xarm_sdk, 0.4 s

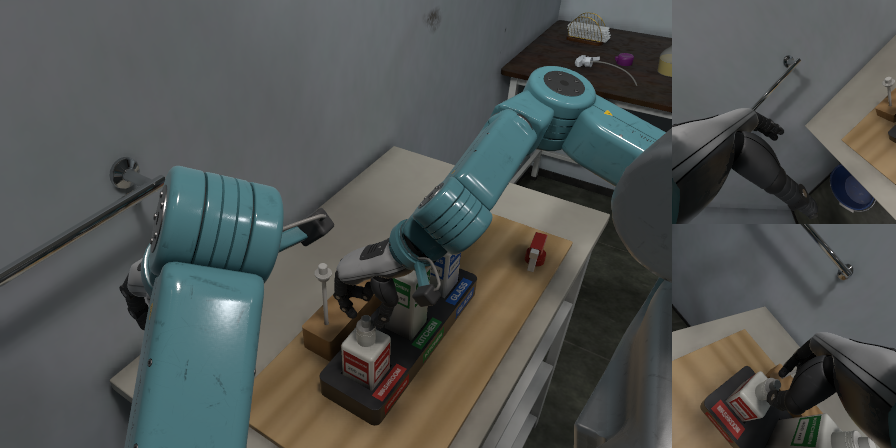R 476 57 173, 0 0 -100, 97 25 0, 14, tips 15 27 124, 15 67 125, 7 43 69. L 476 317 358, 0 0 -100, -100 0 0, 96, tips 15 12 123, 21 -106 124, 4 -106 125. Base. Camera 135 484 764, 53 -58 -62, -76 -65 -4
right.set_servo_cartesian([476.0, 57.2, 172.9, -179.7, 0.1, 104.6])
right.set_gripper_position(121)
right.move_thumb(14.8, 26.5, 124.2)
right.move_index(14.9, 67.3, 125.3)
right.move_middle(6.6, 43.1, 69.0)
left.set_servo_cartesian([476.3, 317.2, 358.0, 180.0, 0.0, -90.0])
left.set_gripper_position(850)
left.move_thumb(15.2, 12.0, 123.1)
left.move_index(21.2, -105.7, 124.2)
left.move_middle(4.1, -106.2, 125.3)
base.move(0.0, 0.0, 0.0)

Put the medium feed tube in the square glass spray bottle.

right.set_servo_cartesian([514.2, 46.2, 217.4, -179.7, 0.1, 104.6])
right.set_gripper_position(120)
right.move_thumb(14.9, 26.7, 124.2)
right.move_index(14.7, 66.7, 125.4)
right.move_middle(6.6, 42.9, 71.8)
left.set_servo_cartesian([476.2, 317.3, 357.9, 180.0, 0.0, -90.0])
base.move(-0.1, 0.0, 0.0)
